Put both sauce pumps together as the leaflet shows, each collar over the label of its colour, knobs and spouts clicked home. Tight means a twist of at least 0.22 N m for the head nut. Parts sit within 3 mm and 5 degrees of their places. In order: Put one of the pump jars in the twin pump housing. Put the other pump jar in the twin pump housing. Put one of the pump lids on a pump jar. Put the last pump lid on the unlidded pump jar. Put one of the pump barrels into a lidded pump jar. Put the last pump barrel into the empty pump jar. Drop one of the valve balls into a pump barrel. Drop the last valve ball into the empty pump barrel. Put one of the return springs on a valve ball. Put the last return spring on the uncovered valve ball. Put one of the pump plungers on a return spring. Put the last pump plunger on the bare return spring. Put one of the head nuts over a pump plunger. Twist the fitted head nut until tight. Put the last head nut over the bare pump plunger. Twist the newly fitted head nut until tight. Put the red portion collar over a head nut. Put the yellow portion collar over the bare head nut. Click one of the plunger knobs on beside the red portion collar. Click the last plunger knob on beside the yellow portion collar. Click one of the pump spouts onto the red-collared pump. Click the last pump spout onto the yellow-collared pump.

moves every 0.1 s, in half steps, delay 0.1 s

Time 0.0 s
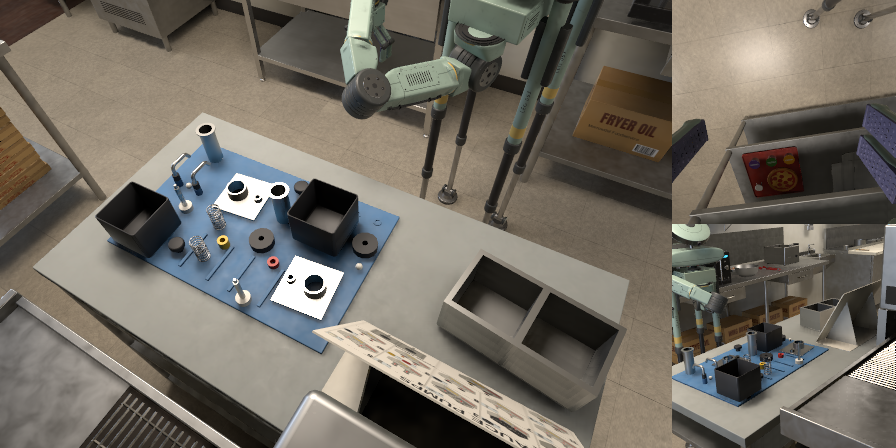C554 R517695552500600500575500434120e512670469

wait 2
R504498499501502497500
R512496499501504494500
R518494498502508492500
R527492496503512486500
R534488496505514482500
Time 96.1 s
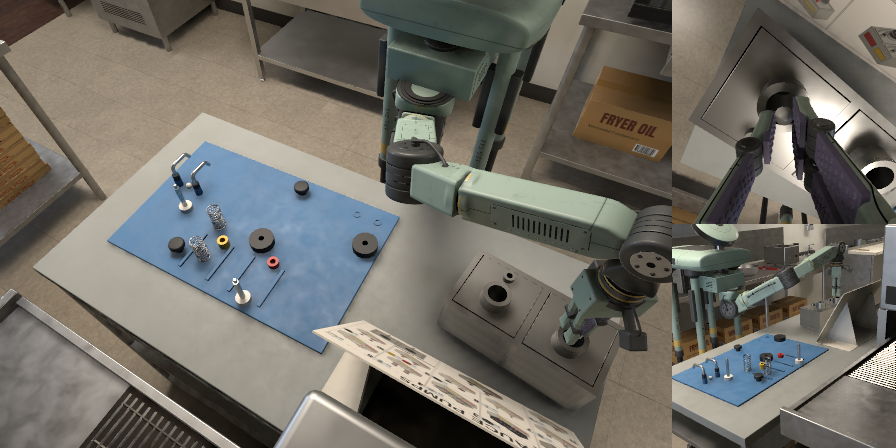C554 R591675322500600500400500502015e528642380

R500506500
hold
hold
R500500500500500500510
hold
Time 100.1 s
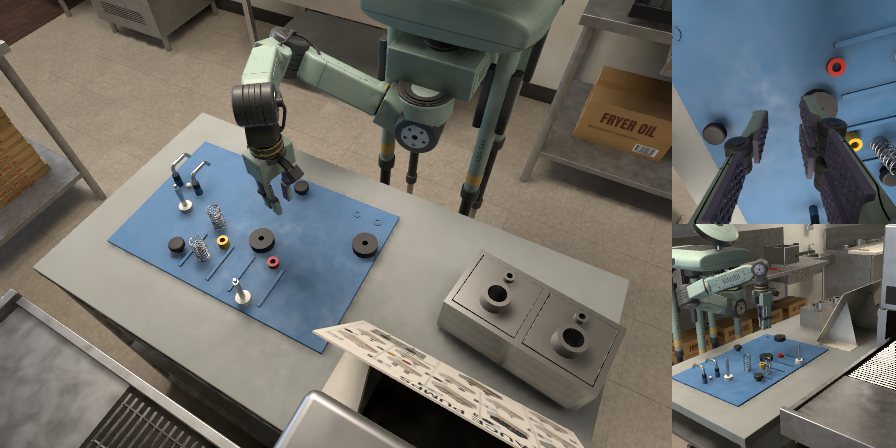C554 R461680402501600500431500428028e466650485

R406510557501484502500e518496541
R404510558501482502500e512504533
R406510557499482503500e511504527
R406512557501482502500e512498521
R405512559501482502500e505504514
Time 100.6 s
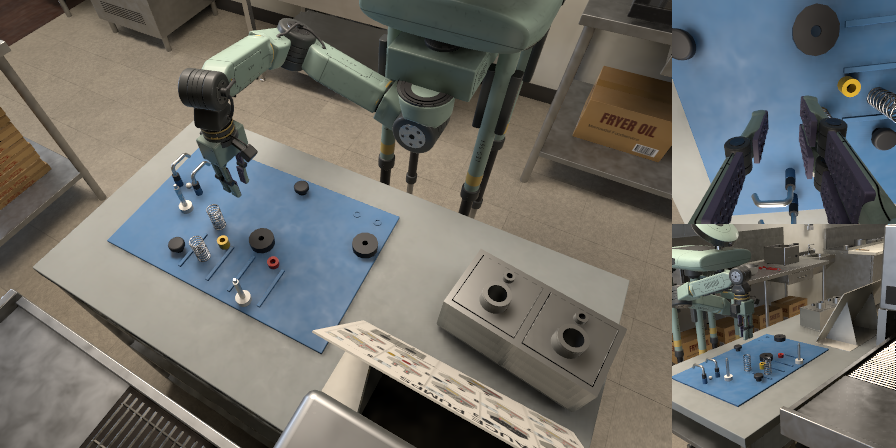C554 R435683417500600500443500418028e469651495

R409512554499484503500e496514505
R407514556499484503500
R407514556501482502500
R410514553501482502500
R416516547501484502500
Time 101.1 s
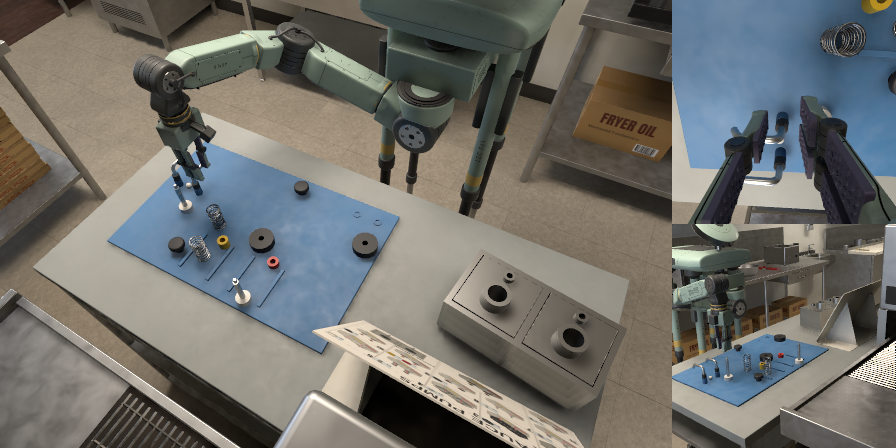C554 R410686433500600500457500410028e468654496

R426518540501488502500
R444516531501490502500
R463514520499492503500
R478512510
R491508501501498502500
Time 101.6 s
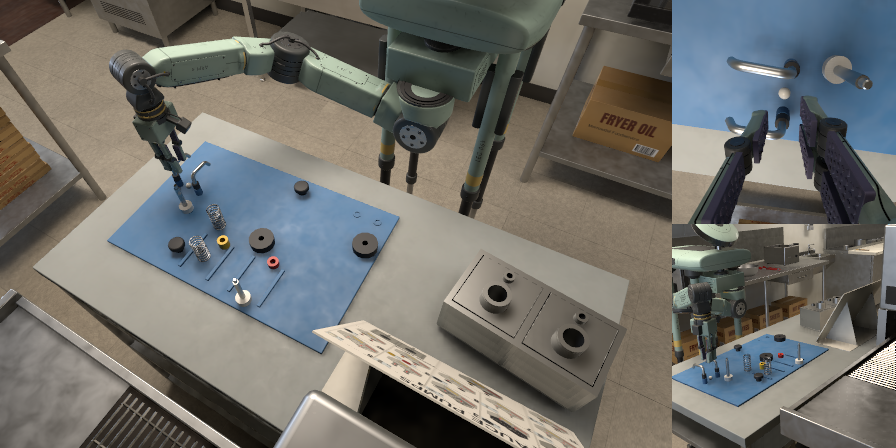C554 R395690442500600500466500406028e465657491

R497502499
hold
hold
R501524497e505504511
R502550496500502500500e508504519
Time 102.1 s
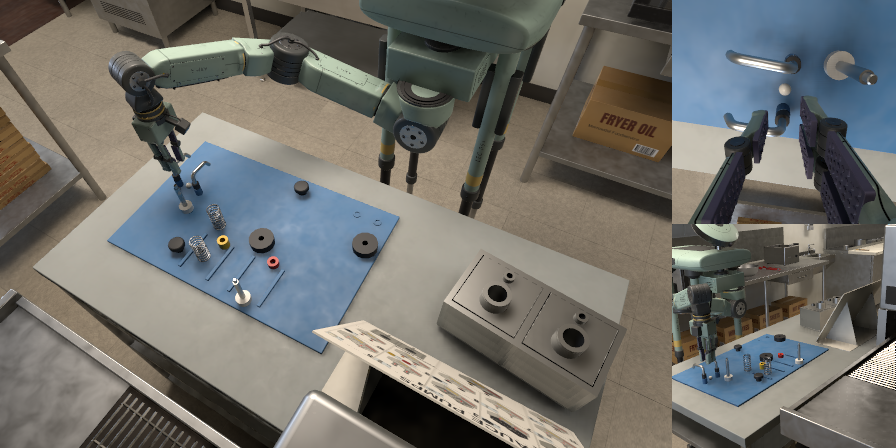C554 R394691442500600500466500406028e465658491

R502564499e503514519
R500566500e500526517
R500564500
R500554500
R500532500
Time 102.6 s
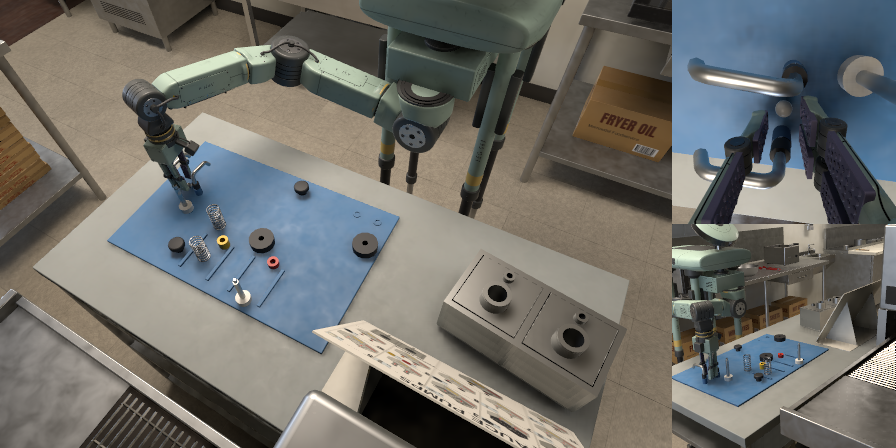C554 R395708442500600500465500406028e465662495

R500512500
hold
R500498500500500500484
hold
hold
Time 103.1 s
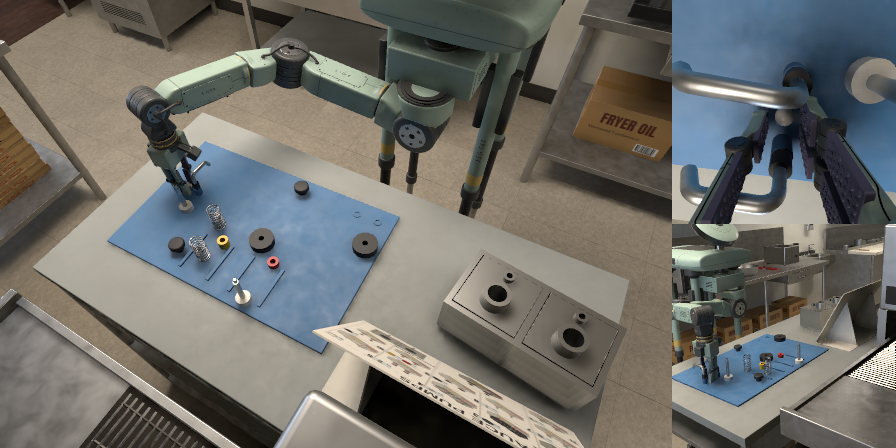C554 R395711442500600500465500406026e465665496

hold
hold
hold
R500500500500500500496
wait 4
R500476500
R500448500
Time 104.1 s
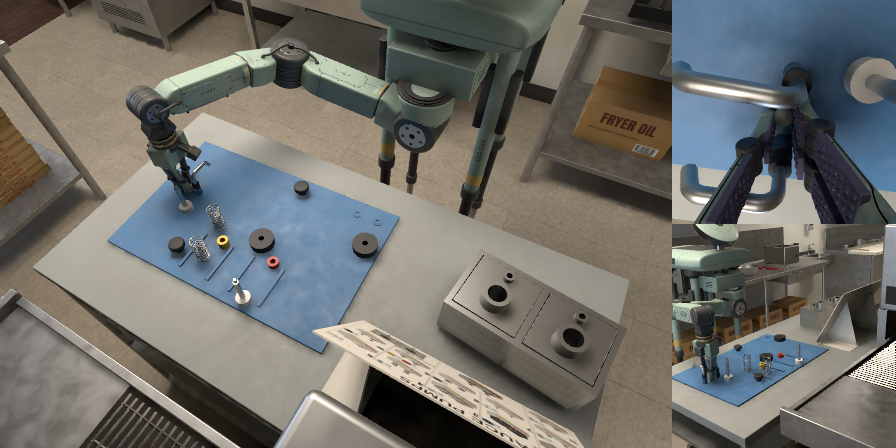C554 R395711442500600500465500406015e465665496

R500428500
R500424500
R500432500
R502446499
R502470499
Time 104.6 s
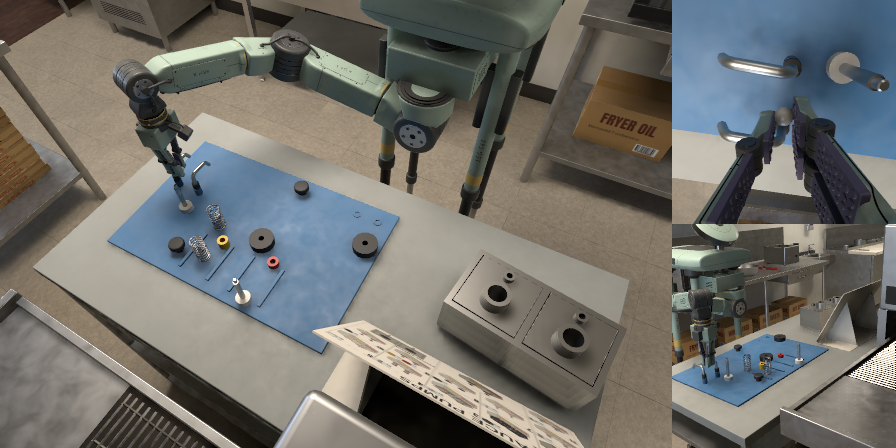C554 R395694442500600500465500406015e466656492

R500490500
hold
hold
R523488487
R549478472
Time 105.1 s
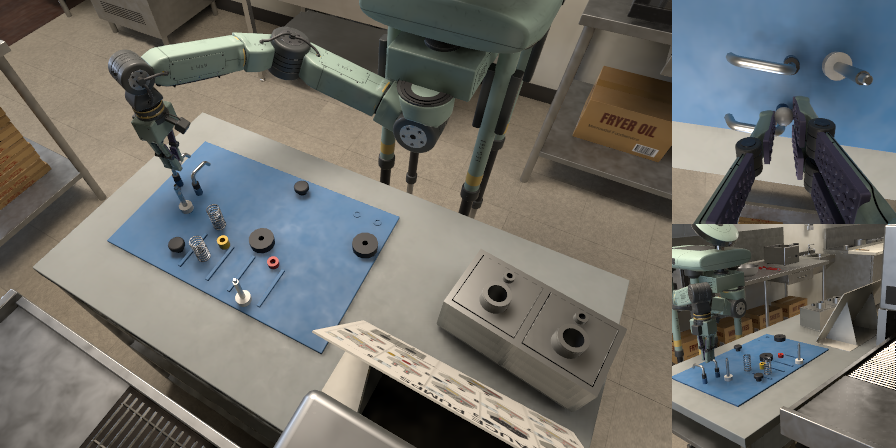C554 R395690442500600500465500406015e466654491

R575474457
R588478448
R594482443
R598484441
R599484443
